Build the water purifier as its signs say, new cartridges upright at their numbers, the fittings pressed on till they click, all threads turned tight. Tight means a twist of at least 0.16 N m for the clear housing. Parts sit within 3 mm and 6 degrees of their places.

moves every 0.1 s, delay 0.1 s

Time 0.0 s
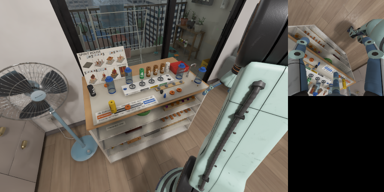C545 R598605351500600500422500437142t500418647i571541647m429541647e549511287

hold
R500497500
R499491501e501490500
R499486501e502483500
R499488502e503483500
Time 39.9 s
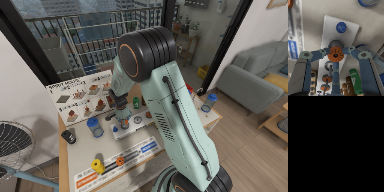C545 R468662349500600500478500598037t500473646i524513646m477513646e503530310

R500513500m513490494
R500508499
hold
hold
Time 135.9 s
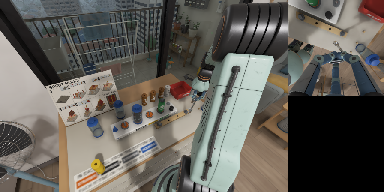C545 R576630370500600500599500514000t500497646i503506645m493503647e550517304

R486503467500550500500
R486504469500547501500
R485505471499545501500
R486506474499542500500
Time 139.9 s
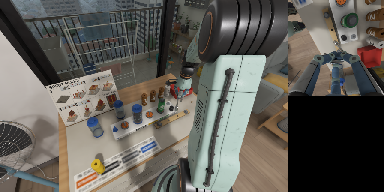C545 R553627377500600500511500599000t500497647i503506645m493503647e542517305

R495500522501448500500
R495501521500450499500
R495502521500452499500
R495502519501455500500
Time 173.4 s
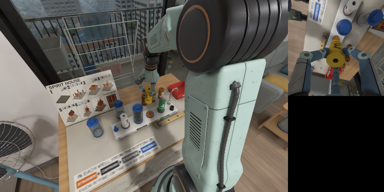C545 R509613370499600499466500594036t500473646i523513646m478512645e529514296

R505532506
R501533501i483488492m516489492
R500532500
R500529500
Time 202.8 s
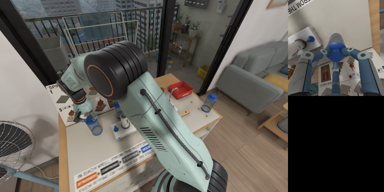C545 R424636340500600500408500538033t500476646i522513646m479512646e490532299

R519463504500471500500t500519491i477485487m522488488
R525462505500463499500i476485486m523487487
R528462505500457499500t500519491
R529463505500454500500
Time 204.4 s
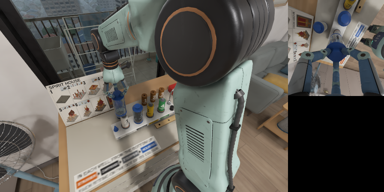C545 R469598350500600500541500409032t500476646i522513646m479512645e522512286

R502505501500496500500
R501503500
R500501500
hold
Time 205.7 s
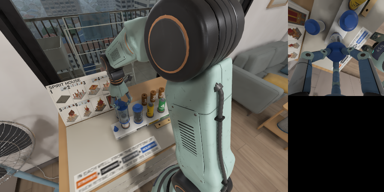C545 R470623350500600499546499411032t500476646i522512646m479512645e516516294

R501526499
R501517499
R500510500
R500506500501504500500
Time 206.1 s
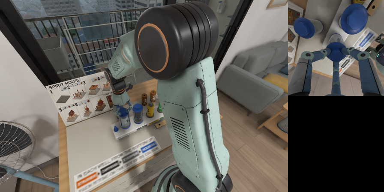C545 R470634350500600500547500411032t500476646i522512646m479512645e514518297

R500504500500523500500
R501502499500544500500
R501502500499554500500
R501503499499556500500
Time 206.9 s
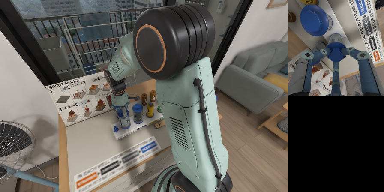C545 R470635350500600501429500429032t500476646i521512646m479512645e513519297

R500503499500557500500
R500503499500557500500
R500503499499556501500
R500503499499556501500
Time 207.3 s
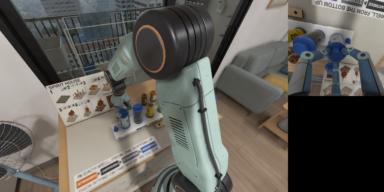C545 R470635350500600500400500506032t500476646i521512646m479512645e513519298

R500502499500556500500
R500502499500556500500
R500502500499556500500
R500502500499556500500
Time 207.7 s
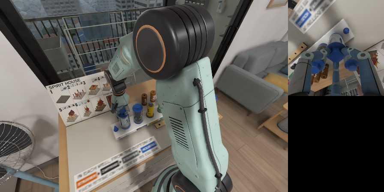C545 R470635350500600500437500578032t500476646i522512646m479512645e513519298

R500502500500557500500
R500501500500556500500
R500501500500555500500
R500501500500556500500
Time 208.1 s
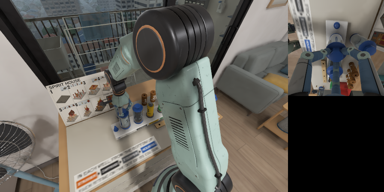C545 R470635350500600500516500599032t500476646i522512646m480512645e513519298

R500501500500557500500
R500501500500556500500
R500500500500556500500
R500500500500555500500
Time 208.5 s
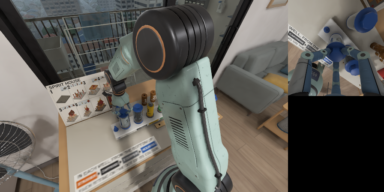C545 R470635350500600500584500554032t500476646i522512646m480512645e513519298

R501500500500556500500
R501500500500556500500
R501500500500555500500
R501500500500552500500
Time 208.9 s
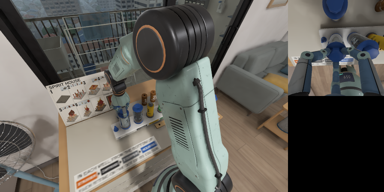C545 R470635350500600500599500483032t500476646i522512646m479512645e513519297

R501500500500533500500
hold
hold
hold
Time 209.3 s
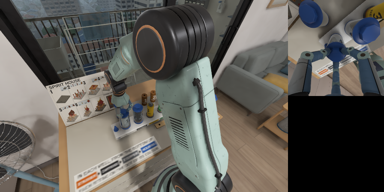C545 R470635350500600500578500438032t500476646i522512646m479512645e513519297

R500499500500498500500t500511496i487492494m512494495
R499498499500496500500t500499500i499500500m501500500
R499498499500492500500t500498500i502501500m498501500
R500499500500485500500t500496500i503501500m497502500
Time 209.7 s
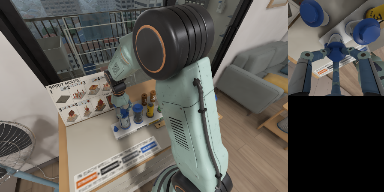C545 R469635350500600500581500441035t500474646i523513646m478512646e513519297

R500499500500468500500t500494500i505502500m495503500
R500500500500452500500t500494500i505503500m495503500
R500500500500445500500
R500500500500444500500i501501500
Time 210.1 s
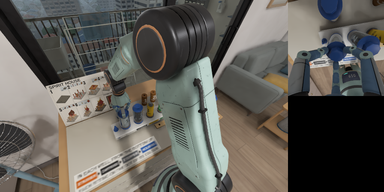C545 R469635350500600500600500503048t500467646i528516646m473515646e513518297

R500500500500443500500m499501501
R500500500500443500500m499501501
R500500500500443500500
R500500500500443500500
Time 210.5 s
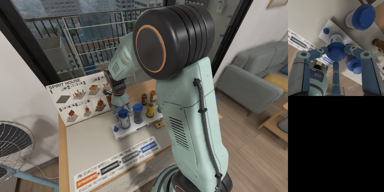C545 R469635350500600500563500578050t500467646i528516646m472516647e513518297

R500500500500443500500
R500500500500442500500
R500501500501443500500
R500501500501443500500
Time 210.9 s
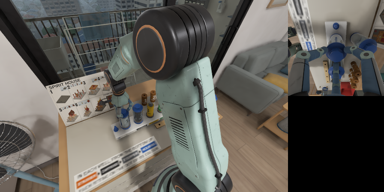C545 R469635350500600500481500598050t500467646i528516646m472516647e513518297

R500500500500444500500
R500500500500444500500
R500500500500443499500
R500500500500442499500
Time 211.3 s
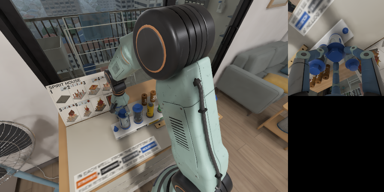C545 R469635350500600500414500550050t500467646i528516646m472516647e513518297

R500500500500442500500
R500500500500444500500
R500500500500443500500
R500500500500447500500
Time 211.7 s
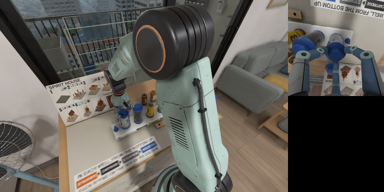C545 R469635350500600500406500467050t500467646i528516646m472517647e513519297

R500500500501467500500
R500500500501488500500
R500500500500498500500
hold
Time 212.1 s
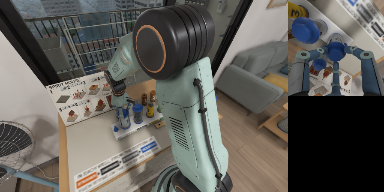C545 R469635350500600500420500440050t500467646i528516646m472516647e513518297

Rt500505500i495498500m505497500
Rt500511500i490495500m510494500
Rt500506500i496498500m504497499
Rt500505498i493496497m508495497
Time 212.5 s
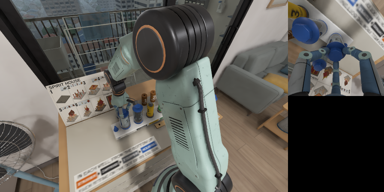C545 R469635350500600500420500440036t500473647i522513647m477513647e513519297

Rt500511495i486491493m516491492
Rt500519491i477486487m524486486
R500499500500504500500t500520491i477487487m524486486
R500499500500522500500t500513494i484491492m517490491
R500499500500542500500t500513495i485492493m515491492
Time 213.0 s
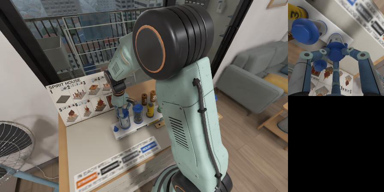C545 R469635350500600500412500452033t500474645i521512645m479512645e513519297

R500499500500552500500
R500499499500554500500i483491492m517489492
R500499499500554501500t500516493i481489490m519488489
R500500499500553501500t500518492i479488488m522487487
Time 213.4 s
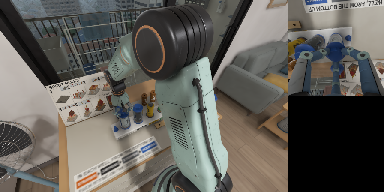C545 R469635350500600500402500520033t500474646i520512645m479512646e513519297

R500500499499553500500t500519491i478487487m524486486
R500499499499553500500
R500499499500554500500
R500499499500554500500
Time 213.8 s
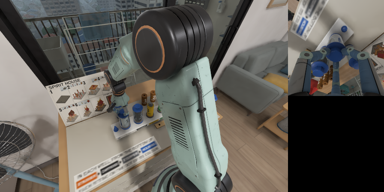C545 R469635350500600500455500589033t500475645i520512645m479512646e513519297

R500499499500553500500
R500499499500553501500
R499499498500553501500
R499499498499554500500
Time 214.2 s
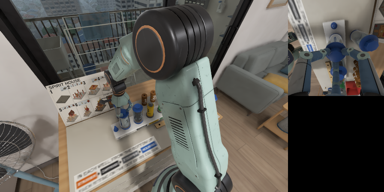C545 R470635350500600500533500594033t500475645i520512645m479513646e513519297

R499499499499554500500
R499499499500554500500
R499499499500554501500
R499500499500553501500
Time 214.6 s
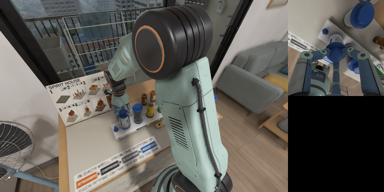C545 R470636350500600500592500540033t500475645i520512645m479513646e513519298

R499500499500553500500
R499499499500553500500
R499499499500553501500i477486487m522484487
R499500499500550501500
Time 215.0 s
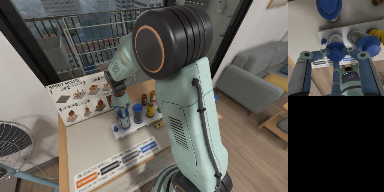C545 R470636350500600500593500462032t500475645i521512645m480513645e513519297

R499499499500531500500
R498499500500511500500
hold
hold
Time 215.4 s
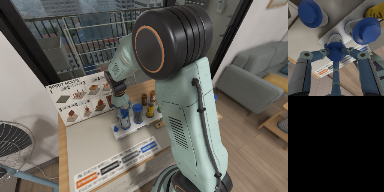C545 R470636350500600500578500438032t500475645i521512645m480512645e513519298

R500500500500500500500
hold
hold
hold
R500500500500500500500
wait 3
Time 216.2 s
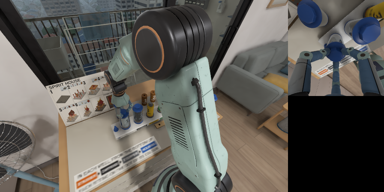C545 R470636350501600500578499438032t500475645i521512645m479512645e513519298

R499500500500498500500t500513495i483490492m516489492
R499499500500496501500t500504499i495497498m505497498
R499499500500492501500t500499500i501500500m499501500
R499500500500485500500t500497500i503501500m497502500
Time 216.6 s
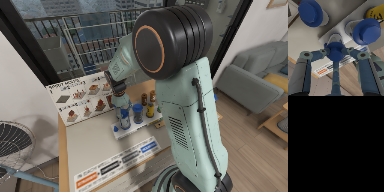C545 R470636350500600500582500443035t500474646i522513646m478513646e513519298

R499500499500468500500t500496500i504501500m497502500
R499500500501452500500
R500500500501445500500t500499500
R500500500500443500500
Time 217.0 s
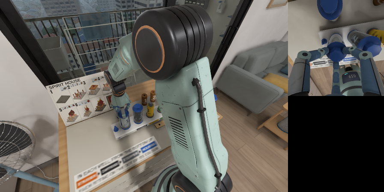C545 R469636350500600501600500503042t500470646i525514646m475514646e513519297

R500500500500443500500t500499500i502502500m497501500
R500500500500443500500t500498500m497502500
R500500500500443500500t500497501i502502501
R500500500500443500500i502501501
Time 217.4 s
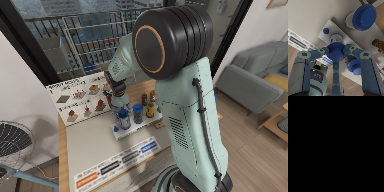C545 R469636350500600500562500578047t500468646i527516646m473516646e513519298

R500500500500444500500m499501501
R500500500500444500500
R500500500500443500500
R500500500500443500500
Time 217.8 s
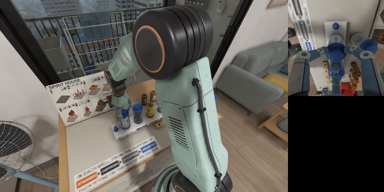C545 R469636350500600500482500598050t500467647i528516647m472517647e513519298

R500500500501442500500
R500500500501443500500
R500500500500443499500
R500500500500443499500
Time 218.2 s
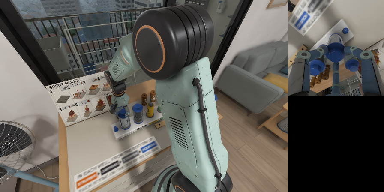C545 R469636350500600500413500550050t500467647i528516647m472517647e513519298

R500500500500443500500
R500500500500444500500
R500500500500443500500
R500500500500447500500
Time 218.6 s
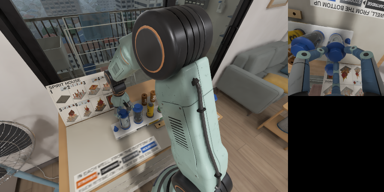C545 R469636350500600500406500466050t500467647i528516647m472517647e513519298

R500500500500467500500
R500500500501489500500
hold
R500500500500500500500
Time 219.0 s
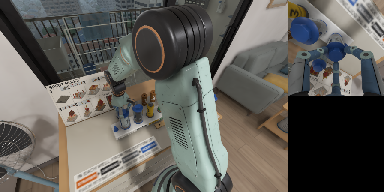C545 R469636350500600500420500440050t500467647i528516647m472517647e513519298

hold
hold
Rt500506500i495497500m506496500
Rt500503499i497499499m503498499
Rt500509498i488493496m512493496
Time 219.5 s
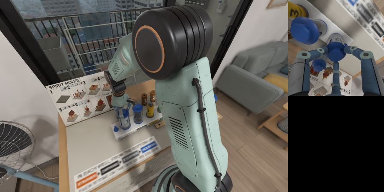C545 R469636350500600500420500440044t500470647i526515647m474515647e513519298

Rt500505500i496498500m505497500
Rt500498501
Rt500504499i495497499m506496498
Rt500513494i484491492m516490491
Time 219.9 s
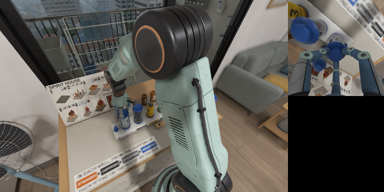C545 R469635350500600500420500440037t500472647i522513646m478513647e513519298

Rt500521490i476486485m525486484
R500500500500503500500t500514494i483491491m517490491
R500499500500521500500t500513495i484491492m516490492
R500499500500539500500
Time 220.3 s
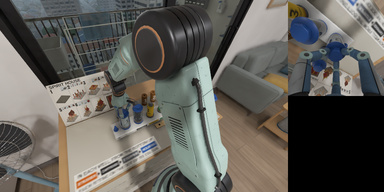C545 R469636350500600500416500445033t500474646i520512645m480512645e513519298

R500500500500548500500m517489491
R501500500500549500500t500515494i482490491m518489490
R501500499499549500500t500517493i479489489m521487488
R501500499499549501500t500519492i477487487m523486487
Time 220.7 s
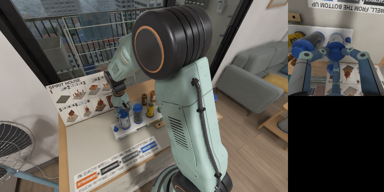C545 R469636350500600500401500513033t500474646i520512645m480512646e513519298

R500500499500550500500m523486486
R500500499500549500500
R500500499500549500500
R500499499500548500500
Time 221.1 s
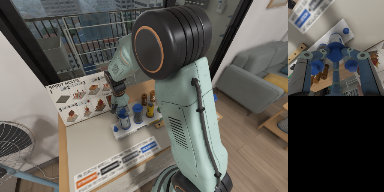C545 R469636350500600500436500577032t500475646i520512645m480513645e513519298

R500499498500539501500
R500499498500529501500
R500499498499525500500
R499500499499525500500
